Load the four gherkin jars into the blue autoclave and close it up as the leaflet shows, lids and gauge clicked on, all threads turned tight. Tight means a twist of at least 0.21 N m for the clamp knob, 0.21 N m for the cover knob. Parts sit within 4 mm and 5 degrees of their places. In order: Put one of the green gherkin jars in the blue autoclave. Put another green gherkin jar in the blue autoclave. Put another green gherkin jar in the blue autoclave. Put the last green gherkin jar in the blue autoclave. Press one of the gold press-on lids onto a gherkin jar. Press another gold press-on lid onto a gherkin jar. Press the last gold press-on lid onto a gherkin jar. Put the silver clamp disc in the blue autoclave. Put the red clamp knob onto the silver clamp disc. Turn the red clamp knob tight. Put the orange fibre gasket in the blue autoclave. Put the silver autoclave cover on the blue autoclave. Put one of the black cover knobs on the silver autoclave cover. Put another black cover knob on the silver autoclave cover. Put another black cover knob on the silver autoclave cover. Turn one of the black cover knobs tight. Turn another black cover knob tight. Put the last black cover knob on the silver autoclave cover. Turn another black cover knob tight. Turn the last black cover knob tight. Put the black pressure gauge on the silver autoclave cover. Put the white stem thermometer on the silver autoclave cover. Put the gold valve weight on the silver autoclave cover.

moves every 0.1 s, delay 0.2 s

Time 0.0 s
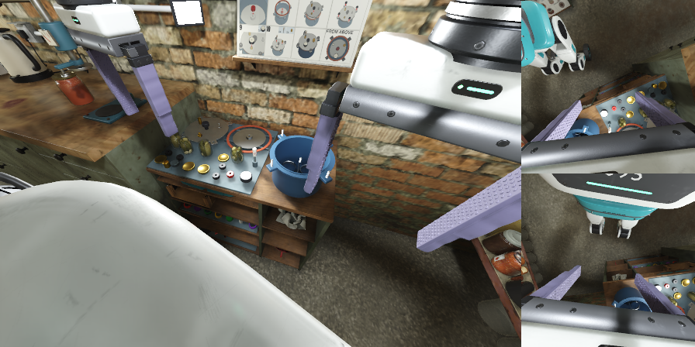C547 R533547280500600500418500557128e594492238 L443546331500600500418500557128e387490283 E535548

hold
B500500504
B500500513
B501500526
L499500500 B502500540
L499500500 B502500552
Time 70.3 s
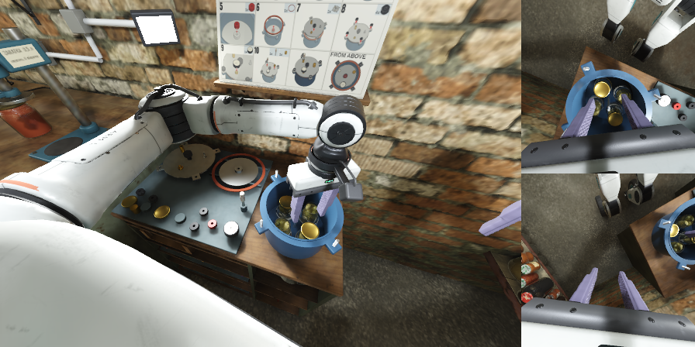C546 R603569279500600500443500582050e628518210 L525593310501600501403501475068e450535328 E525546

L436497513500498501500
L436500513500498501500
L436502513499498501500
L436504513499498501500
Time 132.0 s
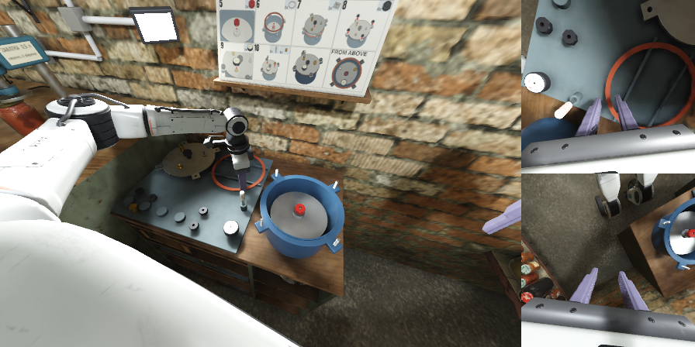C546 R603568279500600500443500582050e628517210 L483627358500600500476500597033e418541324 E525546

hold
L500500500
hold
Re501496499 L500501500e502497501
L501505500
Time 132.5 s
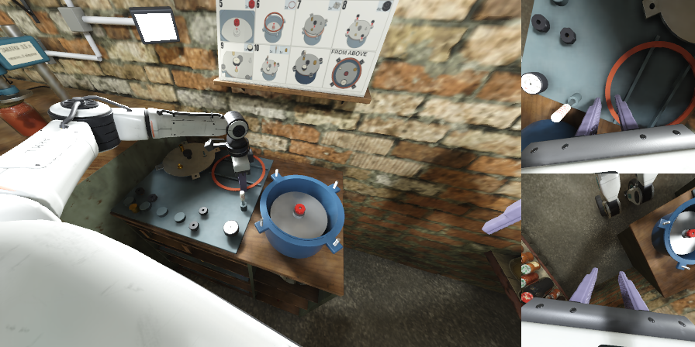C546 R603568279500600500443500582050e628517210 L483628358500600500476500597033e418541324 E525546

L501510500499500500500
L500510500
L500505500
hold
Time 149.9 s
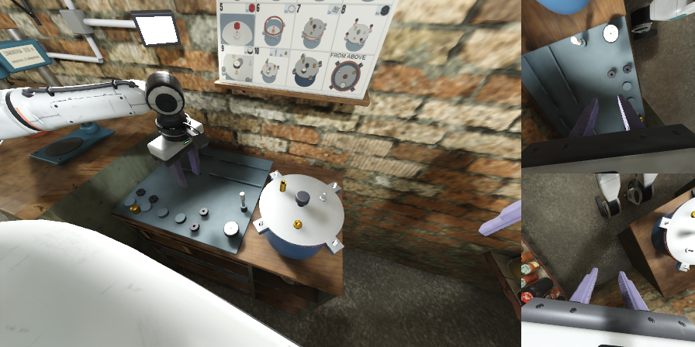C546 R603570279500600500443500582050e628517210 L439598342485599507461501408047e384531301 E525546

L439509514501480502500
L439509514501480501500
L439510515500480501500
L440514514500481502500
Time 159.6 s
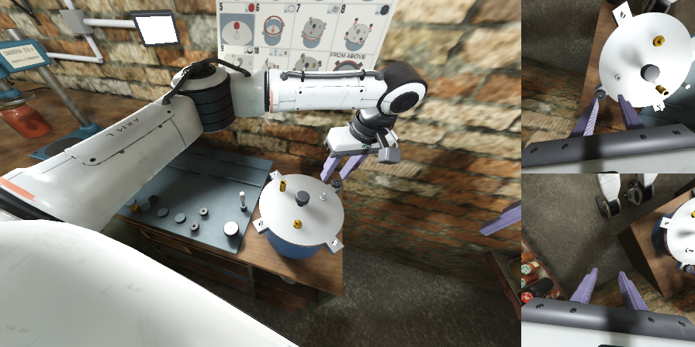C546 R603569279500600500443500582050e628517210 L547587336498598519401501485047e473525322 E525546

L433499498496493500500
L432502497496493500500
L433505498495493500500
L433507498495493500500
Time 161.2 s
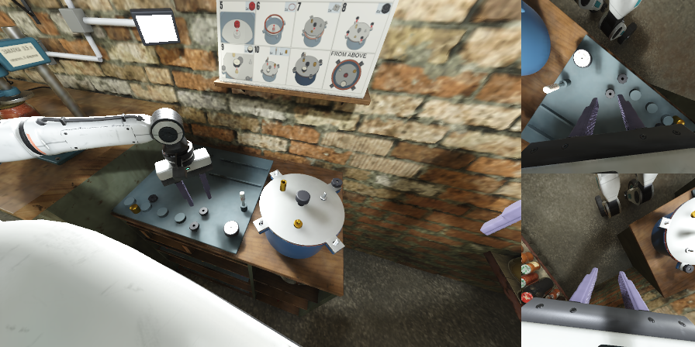C546 R603569279500600500443500582050e628517210 L450620333501600500413501451047e383537300 E525546

L500515500
L500507500
hold
L500500500
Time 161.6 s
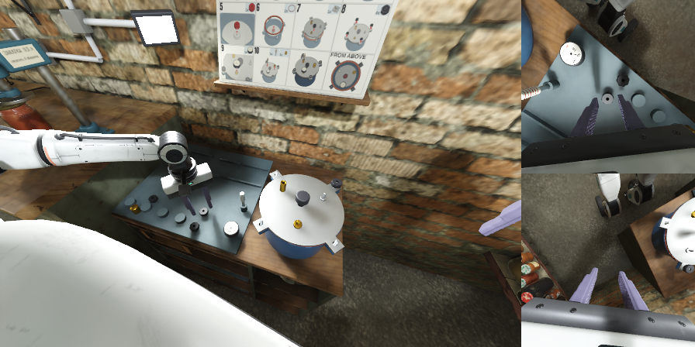C546 R603569279500600500443500582050e628517210 L449628333501600500413501451047e384539301 E525546

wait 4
L501500501
hold
hold
hold
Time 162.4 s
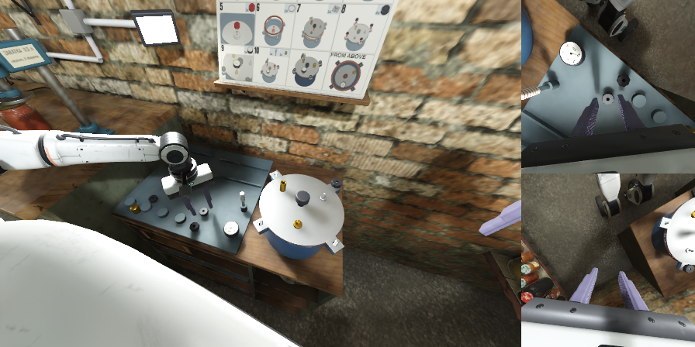C546 R603569279500600500443500582050e628517210 L449628333501600501413501451047e384539301 E525546

L500510501
L501519501499500501500
L501517500
L500508500
L500503500
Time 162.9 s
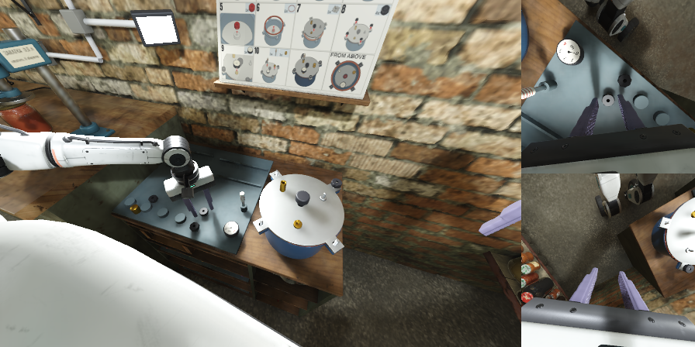C546 R603569279500600500443500582050e628517210 L450633333500600500413500451047e386540303 E525546

hold
hold
hold
hold
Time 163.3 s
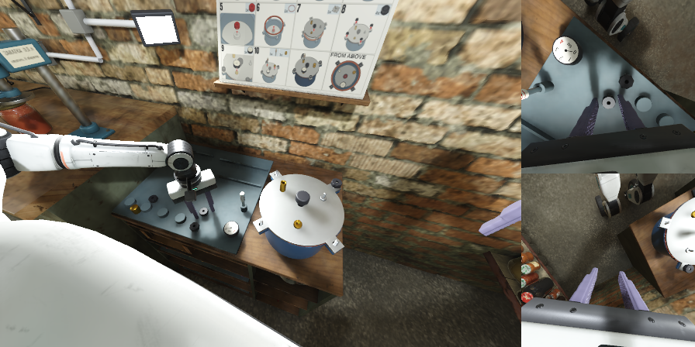C546 R603569279500600500443500582050e628517210 L450635333500600500413499451047e387541303 E525546

L500500500500500500469
hold
hold
hold
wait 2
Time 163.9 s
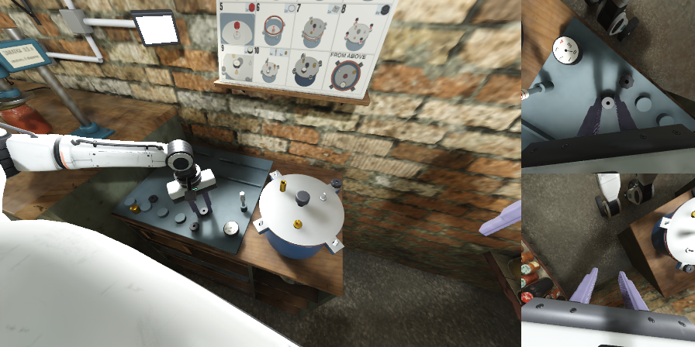C546 R603569279500600500443500582050e628517210 L450635333500600500413500451030e386541303 E525546

L500492500
L501478500
L505462498500502500500
L511449494500503500500
L521445490500505500500
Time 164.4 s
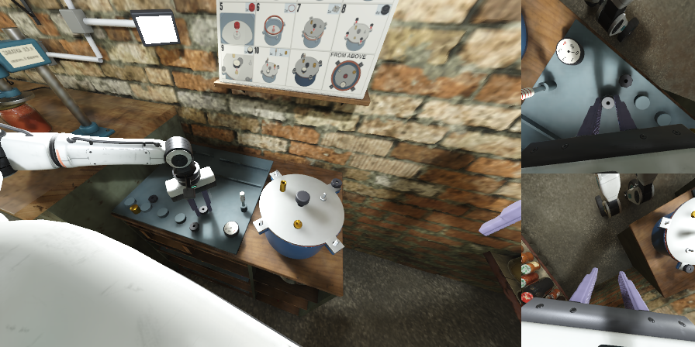C546 R603569279500600500443500582050e628517210 L450630333500600500413500451029e386540302 E525546

L532448485499508500500
L542456481499510500500e527490527
L549464479500512500500e536489533
L553470477500513500500e545491534
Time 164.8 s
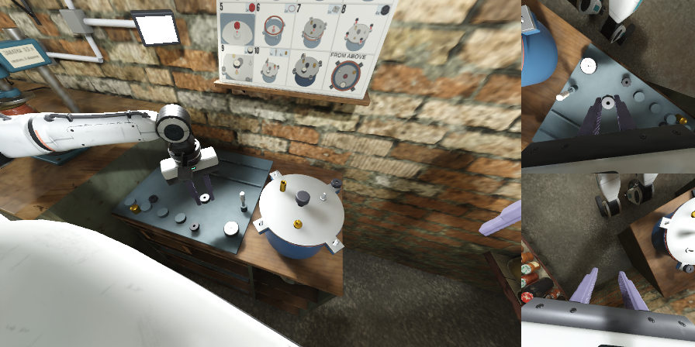C546 R603569279500600500443500582050e628517210 L461606328500600500408500460029e391535308 E525546

L555474476499513500500e552490533
L556476475499513499500e556489529
L557479475500513499500e559487524
L557482475500513499500
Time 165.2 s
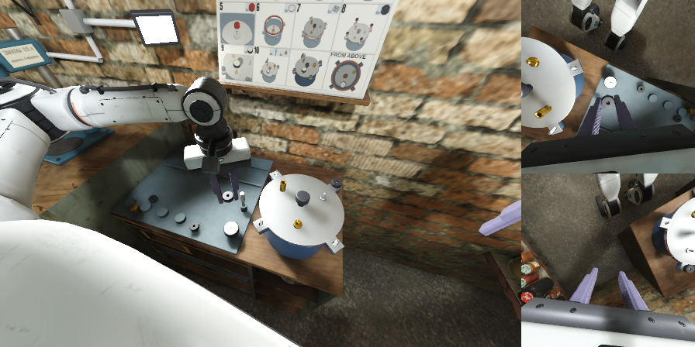C546 R603569279500600500443500582050e628516210 L484593318499600500402499478029e413530322 E525546

L558484475500514499500
L558486474500514499500
L559489474500514499500
L559492474500514499500
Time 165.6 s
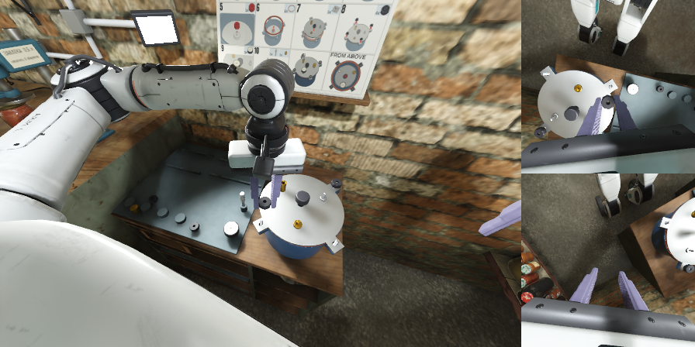C546 R603570279500600500443500582050e628517210 L509585307500600500400500499029e441525328 E525546

L559494474500514499500e563492488
L553502477500513499500e553496486
L543516482500510498500
L528525489500507498500
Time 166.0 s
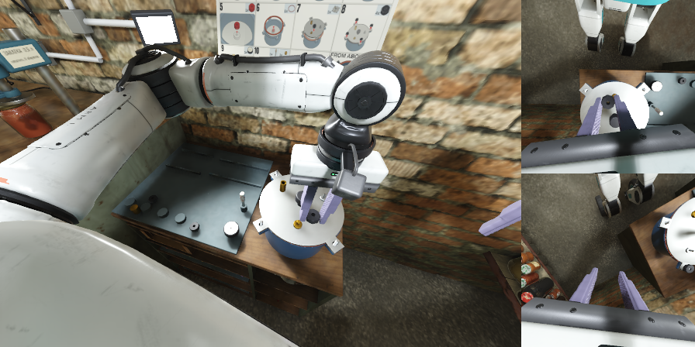C546 R603570279500600500443500582050e628517210 L531582297499600500401499517029e463523326 E525546

L513524496
L504517500500501499500
L500510501
L500505500
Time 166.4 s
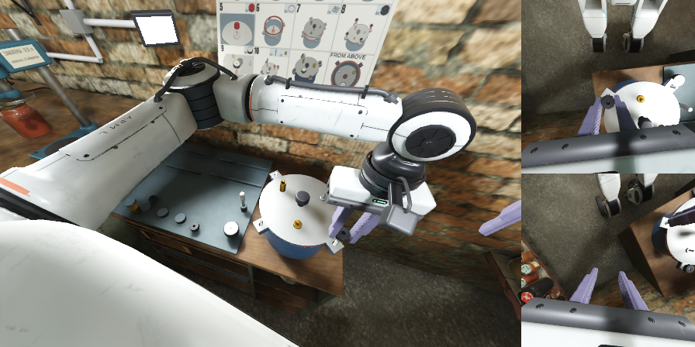C546 R603570279500600500443500582050e628517210 L544591292500600500404500528029e475528322 E525546

hold
hold
hold
L500501501
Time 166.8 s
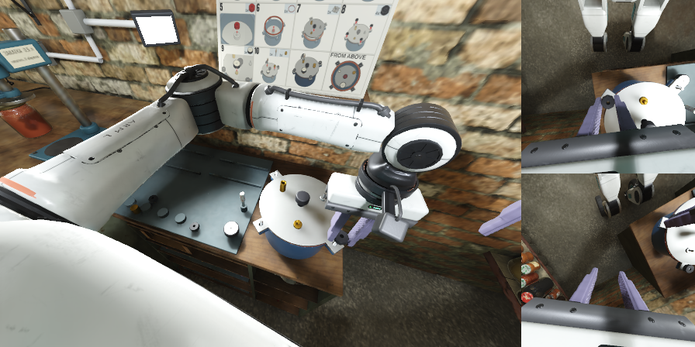C546 R603570279500600500443500582050e628517210 L545593292501600500404501528029e475528322 E525546

L500503502
L500504502
L500505501
L500506500
L500506500
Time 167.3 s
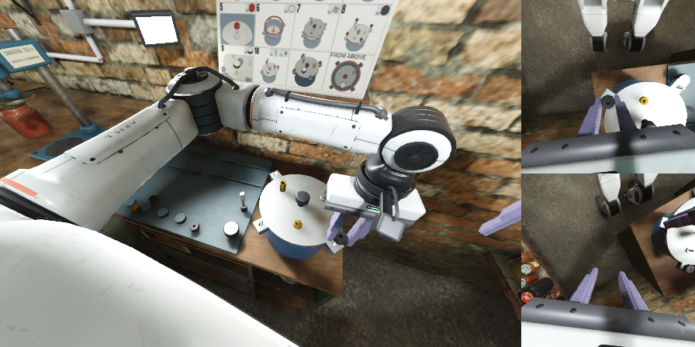C546 R603570279500600500443500582050e628517210 L545594292501600500404501528029e475529322 E525546

L500506500
L500506500
L499505500
L500505500
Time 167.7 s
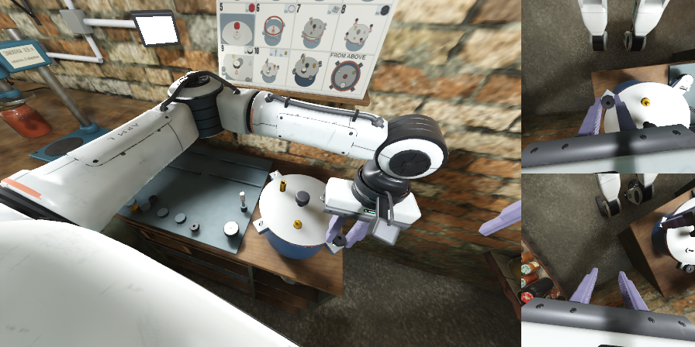C546 R603570279500600500443500582050e628517210 L545597292501600500404501528029e475530322 E525546

L499505500
L499504500
L499501500500499501500
L500500500500500500500
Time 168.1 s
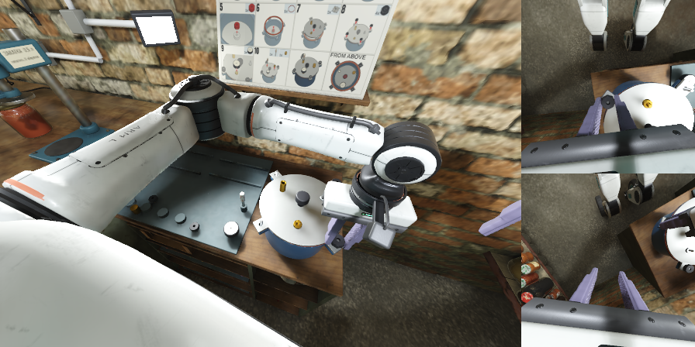C546 R603570279500600500443500582050e628517210 L545599292501600500404501528030e475532322 E525546

hold
L499500500
hold
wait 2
L499500500500500501510
